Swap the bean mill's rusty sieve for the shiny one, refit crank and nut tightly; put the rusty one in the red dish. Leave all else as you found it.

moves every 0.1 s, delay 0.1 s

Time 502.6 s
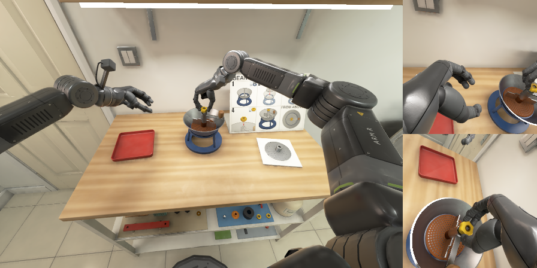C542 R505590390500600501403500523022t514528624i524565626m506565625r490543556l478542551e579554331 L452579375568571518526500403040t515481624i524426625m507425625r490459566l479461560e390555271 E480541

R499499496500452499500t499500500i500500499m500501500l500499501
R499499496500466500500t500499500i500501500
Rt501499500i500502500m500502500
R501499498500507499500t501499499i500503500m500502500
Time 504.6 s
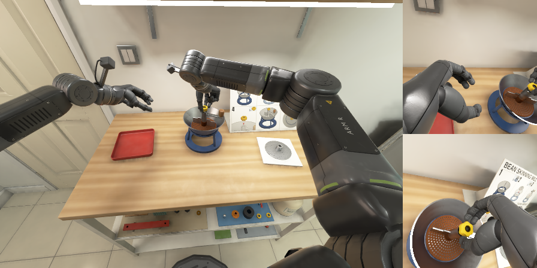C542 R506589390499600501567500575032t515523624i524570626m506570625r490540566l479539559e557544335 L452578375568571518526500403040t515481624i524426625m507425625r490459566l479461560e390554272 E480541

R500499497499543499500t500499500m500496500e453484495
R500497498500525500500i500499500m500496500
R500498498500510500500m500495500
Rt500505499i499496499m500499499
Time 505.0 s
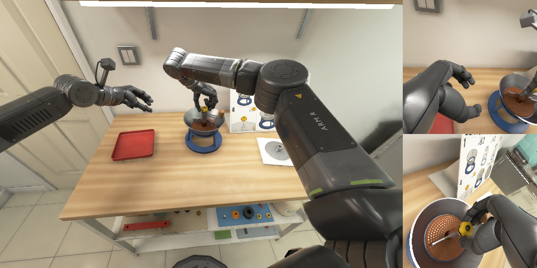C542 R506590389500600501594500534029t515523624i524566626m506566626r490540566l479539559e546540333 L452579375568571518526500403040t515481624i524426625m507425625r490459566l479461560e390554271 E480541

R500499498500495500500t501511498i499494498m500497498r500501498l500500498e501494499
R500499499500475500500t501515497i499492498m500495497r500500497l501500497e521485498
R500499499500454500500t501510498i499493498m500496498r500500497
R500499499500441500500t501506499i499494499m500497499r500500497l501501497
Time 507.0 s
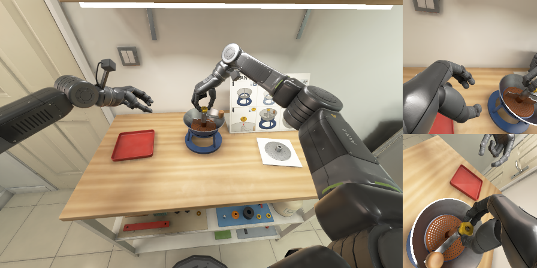C542 R505590389500600500403500475022t513527624i524564625m506565624r490543556l478542551e566554334 L452579375568571518526500403040t515481624i524426625m507425625r490459566l479461560e390554271 E480541

R500499497500495499500
hold
hold
hold
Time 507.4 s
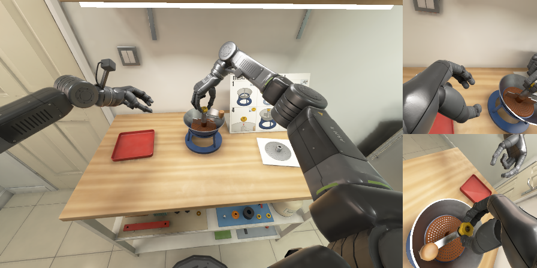C542 R505590389500600500406500466022t513527624i524564625m506564624r490543556l478542551e564554335 L452579375568571518526500403040t515481624i524426625m507425625r490459566l479461560e390554271 E480541

R500496497t505512497i499494498m500497499
R501494497
R500493498
R500492498
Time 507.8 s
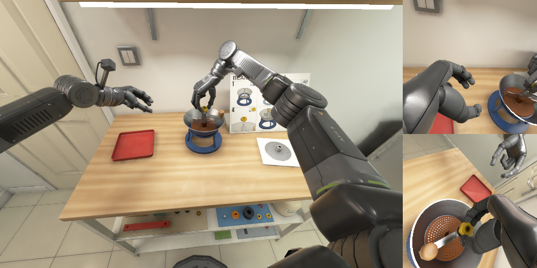C542 R505589389500600500406500466023t514527624i523564625m506565625r490543556l478542551e564554335 L452579375568571518526500403040t515481624i524426625m507425625r490459566l479461560e390554271 E480541

R500491497
R500491497
R500492498
R500491498
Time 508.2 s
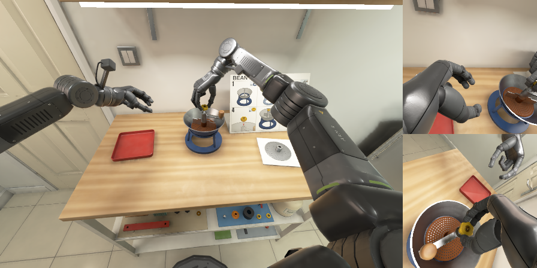C542 R505587389500600500406500466023t515527624i523564625m506565624r490543556l478542551e563553335 L452579375568571518526500403040t515481624i524426625m507425625r490459566l479461560e390554271 E480541

R500492498
R500493499
R500496499
R500497499
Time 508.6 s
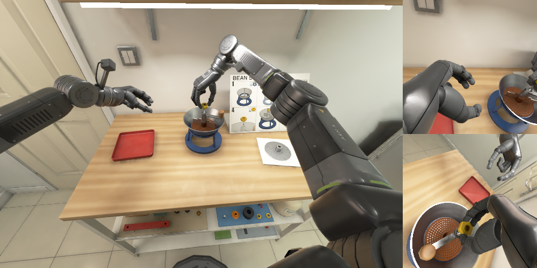C542 R505585389500600500406500466023t516527624i524565625m506565624r490543556l478542551e562552335 L452579375568571518526500403040t515481624i524426625m507425625r490459566l479461560e390554272 E480541

hold
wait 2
R500496498501501500500
R501493497500502500500
R505490491500504500500t501511497i499492498m500497500
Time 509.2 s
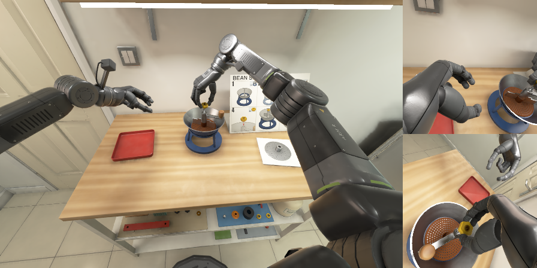C542 R505584389500600500405500467023t516527624i524565625m506565624r490543556l478542551e564551335 L452579375568571518526500403040t515481624i524426625m507425625r490459566l479461560e390554272 E480541

R509490483500506500500
R516492472500509500500
R522496464500511500500
R528504460499513501500e561509478
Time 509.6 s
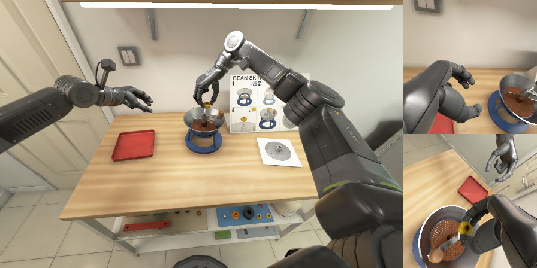C542 R509581382501600500403501476022t516528624i524565626m506565625r490543556l478542551e580553331 L452579375568571518526500403040t515481624i524426625m507425625r490459566l479461560e390554272 E480541

R531512459499514501500e562508472 L501499499
R532522464498515500500 L505499500
R532529470498515500500 L511499502
R532536478498515500500 L522499504
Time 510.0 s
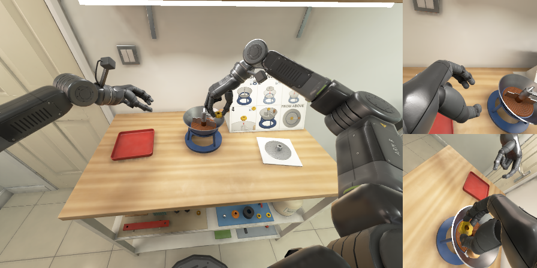C542 R521586368500600499400500495022t516528624i524565626m506565625r490543556l478542551e602556320 L453578375568571518526500403040t515481624i524426625m507425625r490459566l479461560e391554273 E480541

R533541484499516500500 L532501507
R531544490499516500500t500511497m500497498 L543502510
R528546494499516500500 L550503512e532497525
R523549498499516500500 L554506513e536497525
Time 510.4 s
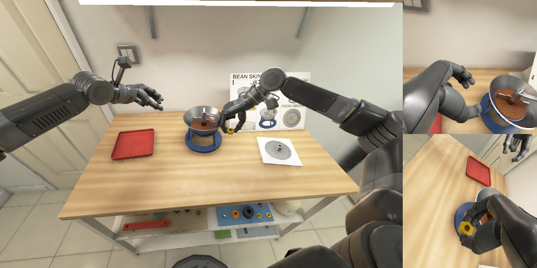C542 R533602363500600498401500516022t515528624i524565626m506565625r490543556l478542551e614560308 L466579379568571518526500403040t515481624i524426625m507425625r490459566l479461560e399553281 E480541

R520549501499516500500 L553508513e539499525
R515547503500514500500 L548512511500500499500e537504521
R511542504500511500500 L542515510e535506518
R506533504500507500500 L533516507
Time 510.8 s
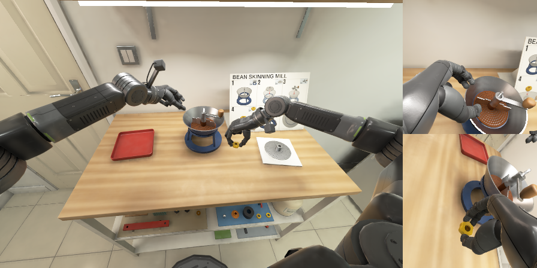C542 R540622363499600496406501535022t514528624i524565626m506565625r490543556l478542551e617563304 L486584384569571518526499403040t515481624i524426625m507425625r490459566l479461560e413554289 E480541

R503526502500505500500 L525516505501500500500
R501514500 L514512502
R500507499 L507508501
R500502499
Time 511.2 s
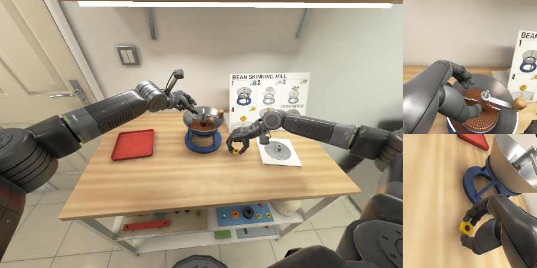C542 R542631364499600496409500541022t514528624i524565626m506565625r490543556l478542551e617565304 L495590387569571518525500403040t515481624i524426625m507425625r490459566l479461560e419557291 E480541

Rt503511497 L501500499
hold
hold
hold
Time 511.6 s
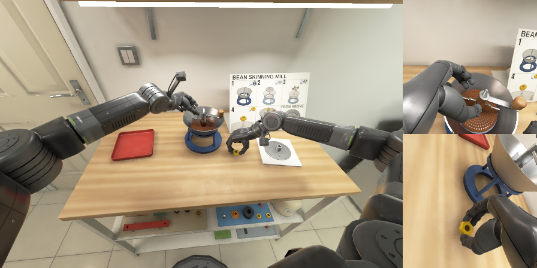C542 R542632365499600496409500541022t515528624i524565626m506565625r490543556l478542551e617565304 L496590387569571518525500403040t515481624i524426625m507425625r490459566l479461560e420558292 E480541

hold
hold
R498498499 L498498498
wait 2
L499499498
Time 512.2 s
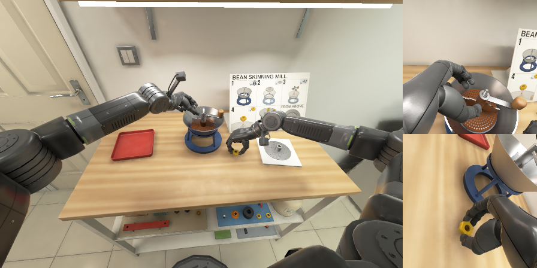C542 R542632365499600496409500541022t515528624i524565626m506565625r490543556l478542551e617565304 L495590387569571518525500403040t515481624i524426625m507425625r490459566l479461560e419558292 E480541

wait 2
Rt503517495i498489496m500494498 L501501499
R500500498t503522492i498486495m500491497 L503503500
R500502498t503523492 L506507501
R500504498t503524492i498485495m500491497 L509511501
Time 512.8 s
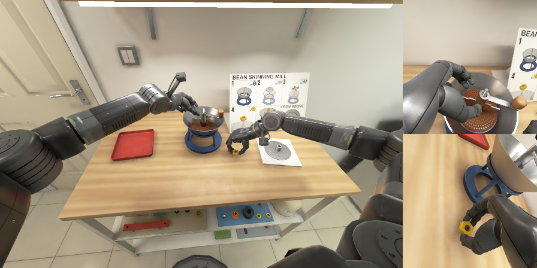C542 R542632365499600496409500541021t515529623i524564625m506564624r490543556l478542551e617565304 L496591387569570518526500403040t515481624i524426625m507425625r490459566l479461560e420559292 E480541

R499505499 L512514502
R499505499t504523492 L513514502t500497500i500503500m500503500
R499503499 L512512502t500495500i500505500m500505500
R499501498 L508510501i500505500m500505500
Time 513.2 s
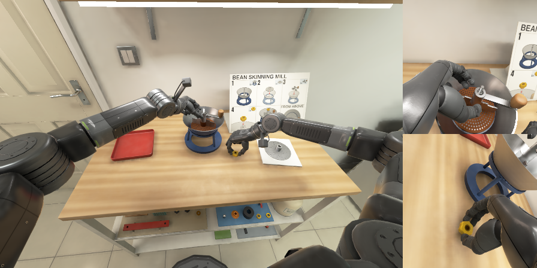C542 R542634365499600496409500541020t514529623i524564625m506564625r490543556l478542551e617566304 L501597388569571518525500403038t515480624i524427625m507427625r490459566l479461560e425562293 E480541

R499500498 L505505500t499500500i500501500m500501500
L502503499t500494499i500504499m500503499r500500499l500500499
L501500499t500499500i500501500m500501500r500501500
Lt500495499i500503499m500503499r500500499
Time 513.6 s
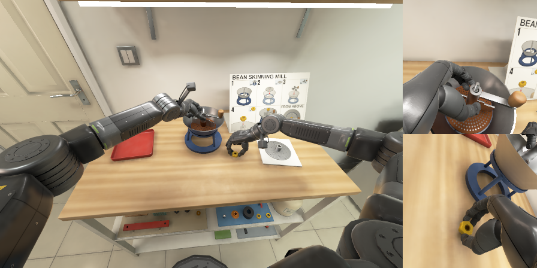C542 R542635365499600496409500541020t514529623i524564625m506564625r490543556l478542551e617566305 L503600389569571518525500403028t515475624i524432625m507431625r490459566l478461560e427563294 E480541

Lt501487497i499507499m499507498r500500497l501500498
Rt504518495i498488497m500493498 Lt500499500i500501500m500501500r499500500l501500500
Rt501506499i499496499m500498499 Lt500494499i500503500m500502500r500500499l500500499
Rt500499500i500501500m500501500 Lt501486496i499508498m500505498r500499498l500500498
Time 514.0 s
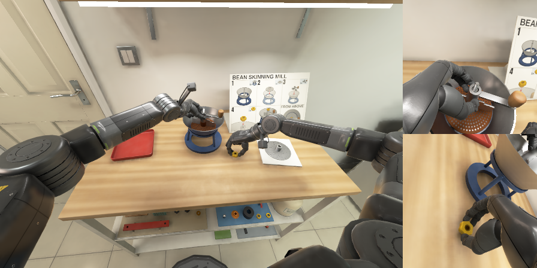C542 R542635365499600496409500541021t515529624i525565626m506564625r490543556l478542551e617566305 L503600389569571518526500403022t515471623i524434625m506434624r490460565l479461558e427563294 E480541

Rt500499500 Lt502479493i498511497m500509497r500500497
Rt500499500i500502500m500502500 Lr500500497l501499497
Rt500498500i500502500m500502500 Lt503480493i498513496m500510497r500500497
Rt500496500i500505500m500505500r500499501l500499501 Lt503480493i499513496l501499498
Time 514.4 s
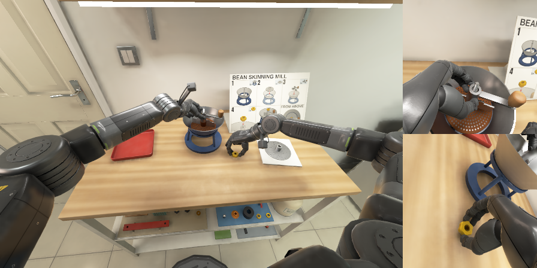C542 R542635365499600496409500541025t514526624i525567626m506566625r490543556l478542551e617566305 L503600389569571518525500403018t515468623i523435625m506436624r490459561l479460555e427563294 E480541

Ri499504500r500499502l500500503 Lr500499497l500500498
Rr500498506l500499504 Ll500500498
Rt501499500m500502500r500499504l501497504
R500497499t501497501i500502500m500503501r500499507l501498505 Lt504479492r500499498l500499498
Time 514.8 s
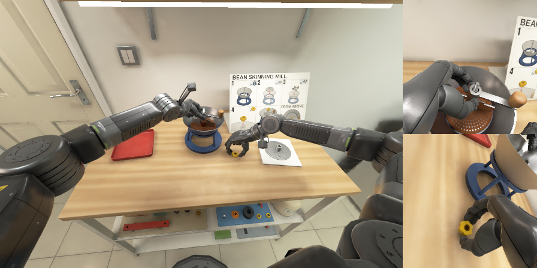C542 R542635365499600496409500541033t514523624i524571626m506570625r490541560l478541554e617566305 L503600389568571518526500403017t515468623i524436625m507437624r490459558l479460553e427563294 E480541

R500493499i500503500m500504501 L500497498
R499487499t500497500m500503500r500499503 L500494498
R499479499500502501500r500500502l500500501 L500488499r499499499l500499499
R500474500499505502500r500500501l500500501 L500480499e501487501
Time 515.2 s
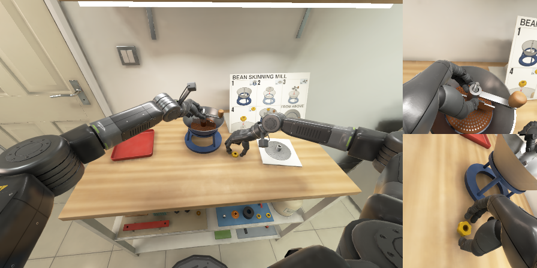C542 R542632364499600496409500541039t515520624i524574626m506574626r490540565l479539559e617565304 L503599389568571518526500403017t515468623i524436625m507436624r490458557l478459551e427562294 E480541

R501472502498508505500 L500472498
R501474503497511507500 L500466498
R502479505496514508500 L500462499
R502484506495516509500 L499460499
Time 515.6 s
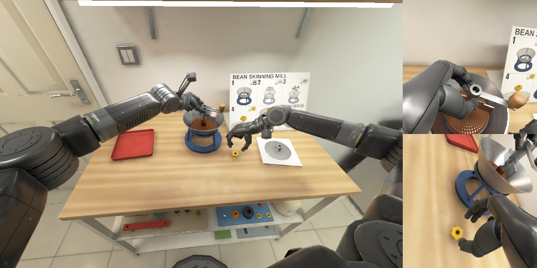C542 R542622366491599494414496552040t515519624i524574626m506574625r490540566l478539559e620563301 L503588389568571518525500403017t515468623i524436625m507436624r489457556l478458551e427556294 E480541

R502489505495517509500 L498462499
R502490505495518509500 L498467498
R502491505495518509500 L499476498e504485500
R501491505495518509500 L500484498e504488500
